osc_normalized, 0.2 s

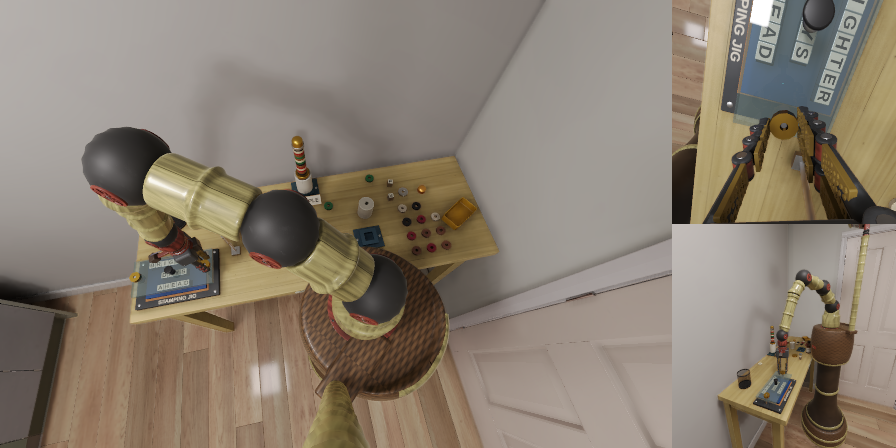R 580 186 89, 0 -1 -100, 92 -40 0, 33. Camera 18 145 1070, 26 -34 -90, -79 -62 1

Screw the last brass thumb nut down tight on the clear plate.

[0.005, 0.001, -0.001, -0.005, 0.006, -0.618, 0.27]
